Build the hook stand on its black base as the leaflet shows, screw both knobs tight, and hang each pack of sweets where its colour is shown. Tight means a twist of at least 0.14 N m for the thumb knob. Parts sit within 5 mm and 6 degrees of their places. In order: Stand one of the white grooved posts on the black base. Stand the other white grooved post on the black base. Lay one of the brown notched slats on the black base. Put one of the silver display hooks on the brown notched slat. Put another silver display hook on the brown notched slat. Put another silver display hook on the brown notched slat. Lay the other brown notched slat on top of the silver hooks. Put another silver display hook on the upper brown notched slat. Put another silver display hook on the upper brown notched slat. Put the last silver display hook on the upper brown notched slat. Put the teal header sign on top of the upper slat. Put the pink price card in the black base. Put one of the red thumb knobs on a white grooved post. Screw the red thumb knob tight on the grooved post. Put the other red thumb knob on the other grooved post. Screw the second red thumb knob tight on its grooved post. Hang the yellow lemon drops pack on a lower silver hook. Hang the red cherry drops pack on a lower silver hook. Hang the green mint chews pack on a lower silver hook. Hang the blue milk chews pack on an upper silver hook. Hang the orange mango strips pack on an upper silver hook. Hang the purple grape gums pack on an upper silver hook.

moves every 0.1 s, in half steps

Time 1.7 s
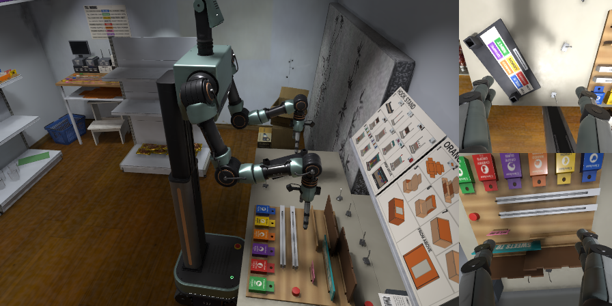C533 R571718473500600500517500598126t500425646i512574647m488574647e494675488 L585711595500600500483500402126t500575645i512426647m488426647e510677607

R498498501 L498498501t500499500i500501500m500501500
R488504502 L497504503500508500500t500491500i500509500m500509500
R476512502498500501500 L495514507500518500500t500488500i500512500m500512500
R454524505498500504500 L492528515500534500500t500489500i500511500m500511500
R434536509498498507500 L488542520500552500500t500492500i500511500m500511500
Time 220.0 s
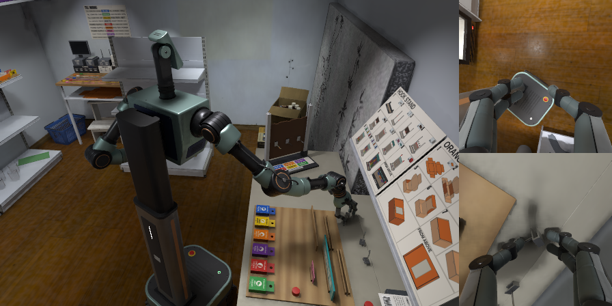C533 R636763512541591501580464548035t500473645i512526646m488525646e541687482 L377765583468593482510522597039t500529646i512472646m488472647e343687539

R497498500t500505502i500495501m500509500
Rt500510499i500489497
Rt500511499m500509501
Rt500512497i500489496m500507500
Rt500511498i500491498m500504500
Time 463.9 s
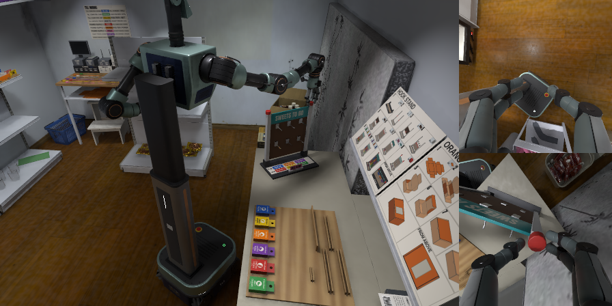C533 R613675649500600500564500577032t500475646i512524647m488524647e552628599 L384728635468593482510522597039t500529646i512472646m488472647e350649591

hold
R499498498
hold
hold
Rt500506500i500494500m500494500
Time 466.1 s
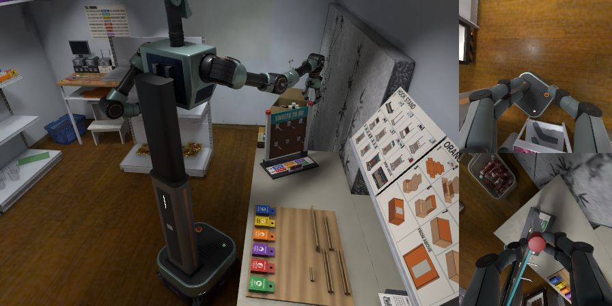C533 R613675650500600500571500429021t500481645i512518647m488519647e552628599 L384728635468593482510522597039t500529646i512472646m488472647e350649591

hold
R497496497500512500500
R497496497502524499500
R497496497502528499500
R497496497500528500500
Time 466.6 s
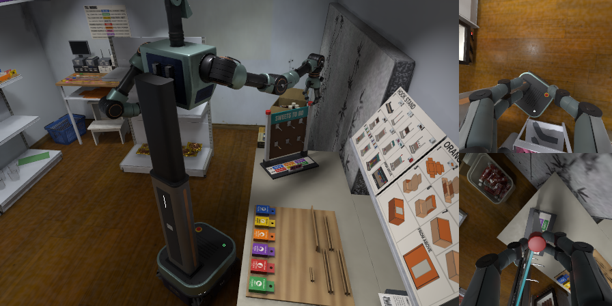C533 R613675650500600500561500421021t500481645i512519647m488519647e552629599 L384728635468593482510522597039t500529646i512472646m488472647e350649591

R499496498500528500500
R497496500500528500500
R496496498500528500500
R497496497500528500500
R497496497500528500500
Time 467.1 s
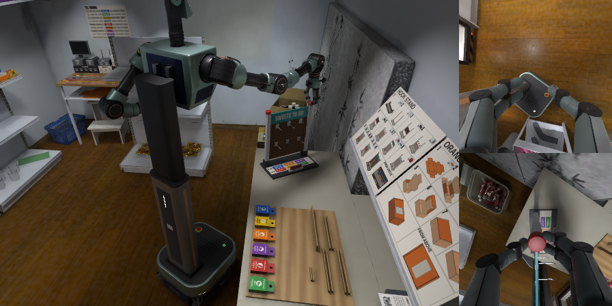C533 R613675650500600500539500408021t500481645i512518647m488519647e552628599 L384728635468593482510522597039t500529646i512472646m488472647e350649591

R497496497499528498500
R496496498499528498500
R497496500500528500500
R496496498500520500500
R496496498500514500500
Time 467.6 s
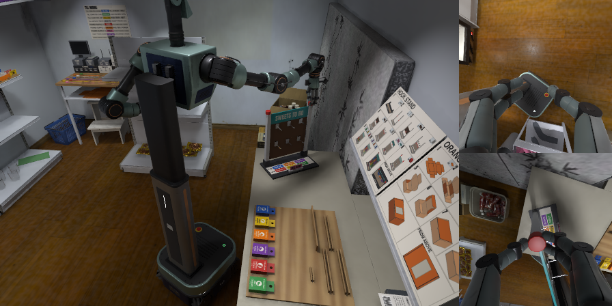C533 R613675650500600500516500401021t500481645i512518647m488519647e552628600 L384727635468593482510522597039t500529646i512472646m488472647e350649591

R496496498500512500500
R497496497500510500500
R497496497502510499500
R496496498500500500500
hold
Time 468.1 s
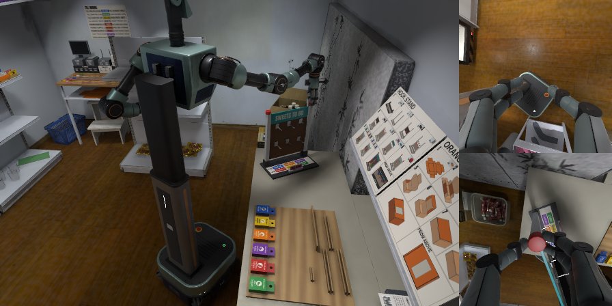C533 R613675650500600500510500401020t500481645i512518647m488519646e552628600 L384728635468593482510522597039t500529646i512472646m488472647e350649591

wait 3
Rt500515494i500488495
Rt500507498i500494498m500494498
Rt500499500i500501500m500501500
Rt500498500i500502500m500502500
Rt500498500i500503500m500503500
Rt500497500i500503500m500504500
Rt500495500i500506500m500505500
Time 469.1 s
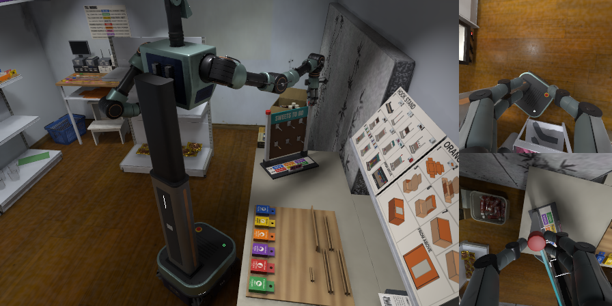C533 R613675650500600500511500401027t500478645i512522647m488522647e552627600 L384728635468593482510522597039t500529646i512472646m488472647e350649591

Rt500495500
Ri500503500
hold
hold
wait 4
R499490498
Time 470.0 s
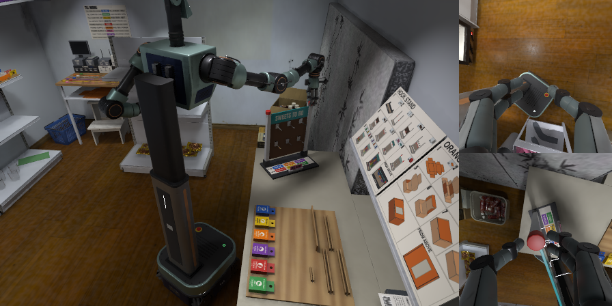C533 R613675650500600499511499401036t500473646i512526647m488526647e552627600 L384728635468593482510522597039t500529646i512472646m488472647e350649591

R497482497
R497472497
R499464498
R499462498
R497470497
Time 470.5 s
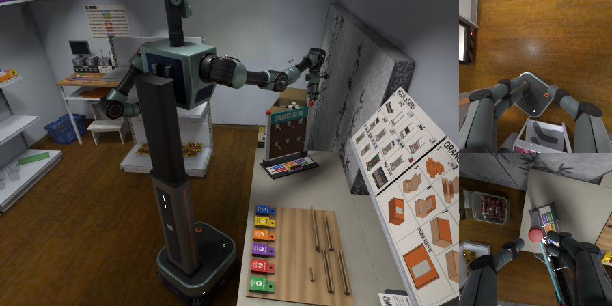C533 R613668650500600500511500401036t500473646i512526647m488526647e553625600 L384728635468593482510522597039t500529646i512472646m488472647e350649591

R497482497
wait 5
R497498500
hold
hold
R500498497502500499500t500499500
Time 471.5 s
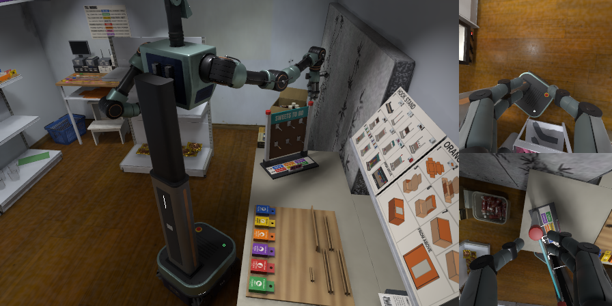C533 R613666650500600499511499401036t500473646i512526647m488526647e553624601 L384728635468593482510522597039t500529646i512472646m488472647e350649591

R511496488503506495500t500491500i500509500m500509500
R526494475505512488500t500486500i500514500m500514500
R539502454510520478500m500513500
R545516433512524474500
R534540416509524474500
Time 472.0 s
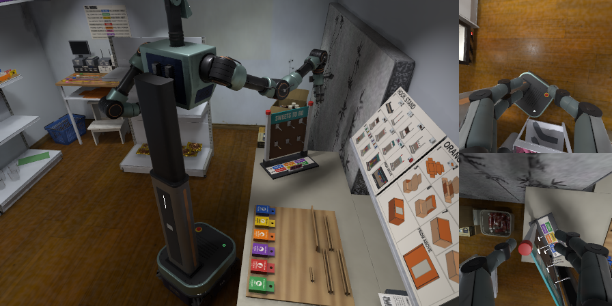C533 R621668641514599505498505400062t500460646i512539647m488539647e554635591 L384728635468593482510522597039t500529646i512472646m488472647e350649591

R513562410505520478500
R487578414500514484500
R471584420497510490500
R458584428495506494500
R449586430493502498500
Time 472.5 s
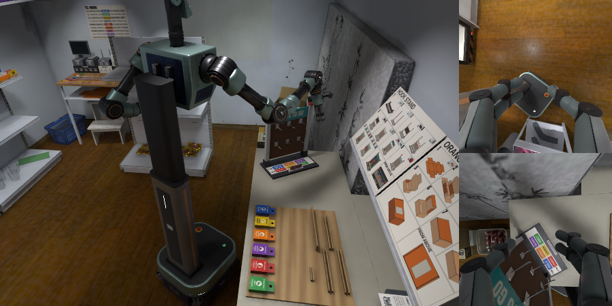C533 R619687620528596502487506401064t500459646i512540647m488540647e547654565 L384727635468593482510522597039t500529646i512472646m488472647e350649591

R443584433493500501500
R439580434491500502500
R434576438491498505500
R430576436491498508500
R427572439494498508500
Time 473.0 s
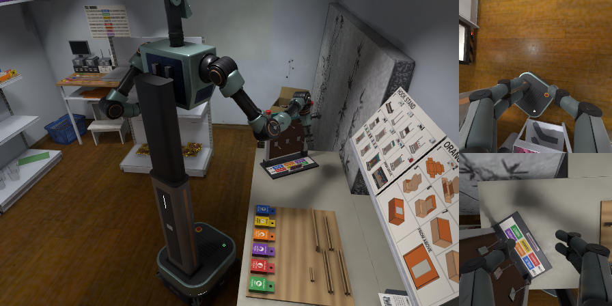C533 R602709602526597495488499401064t500459646i512540647m488540647e537663544 L384727635468593482510522597039t500529646i512472646m488472647e350649591

R424570438494498508500
R420566439495498510500
R418560441495498512500
R416560440495498512500
R414556442496498511500
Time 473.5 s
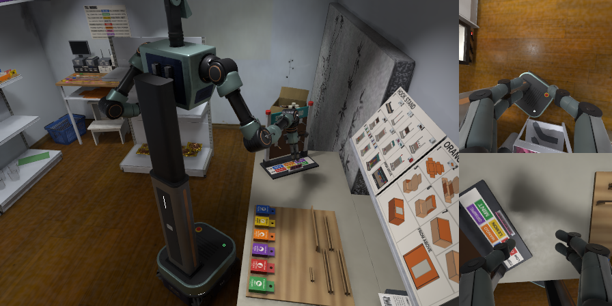C533 R581727586517598491490493401064t500459646i512540647m488540647e525664527 L384727635468593482510522597039t500529646i512472646m488472647e350649591

R410554443498498513500
R407550442499500514500
R407544445500500516500
R402542446501500517500
R398538450503502516500
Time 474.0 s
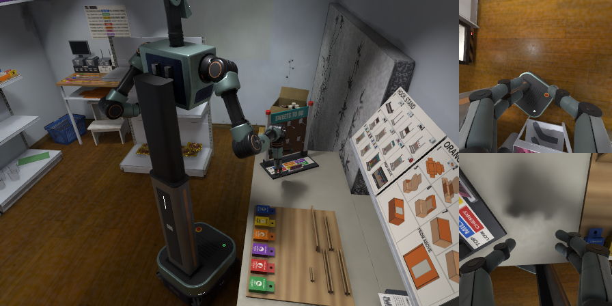C533 R556741571505599490492491401064t500459646i512540647m488540647e513661512 L384727635468593482510522597039t500529646i512472646m488472647e350649591

R396534457507504515500
R400528469510506515500
R412520480512508514500
R431514490511506509500
R456508498508504506500
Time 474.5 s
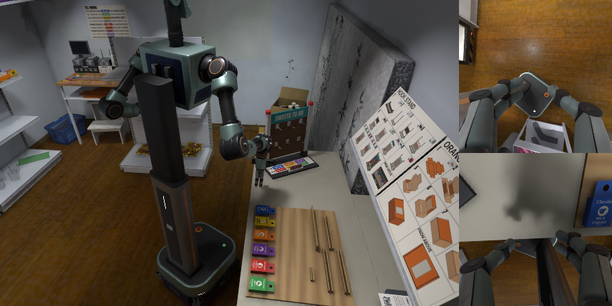C533 R531747564493600499488498401064t500459646i512540647m488540647e500656502 L384727635468593482510522597039t500529646i512472646m488472647e350649591

R480502501
R494500502501502502500
hold
hold
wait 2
R501500502
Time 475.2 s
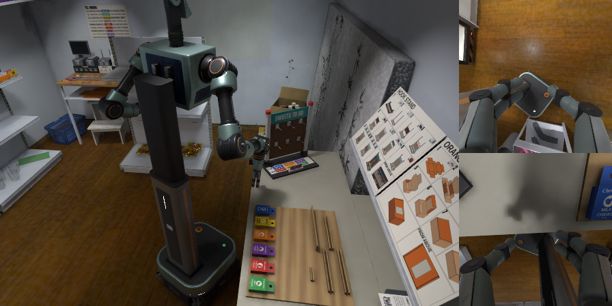C533 R529748564492600501486500401064t500459646i512540647m488540647e498656501 L384727635468593482510522597039t500529646i512472646m488472647e350649591

hold
R501500502
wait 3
B495495500
B486487500
B476478500
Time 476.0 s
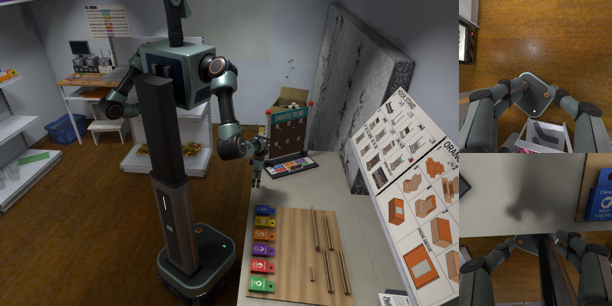C533 R529748562492600500486499401064t500459646i512540647m488540647e499656498 L384728633468593482510522597039t500529646i512472646m488472647e350649588

B468470500
B460463500
B456459500
B453456500
B454457500
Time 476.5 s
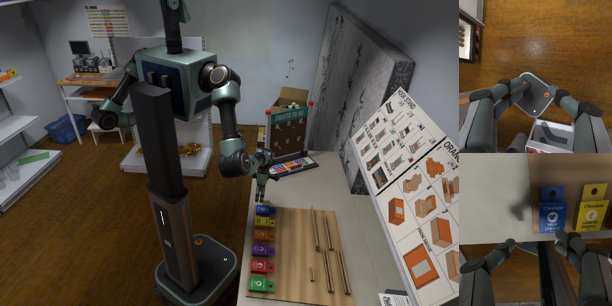C533 R532748532492600501486500401064t500459646i512540647m488540647e501656470 L387727603468593482510522597039t500529646i512472646m488472647e352649560

B456458500
B461463500
B466468500
B474477500
B484485500
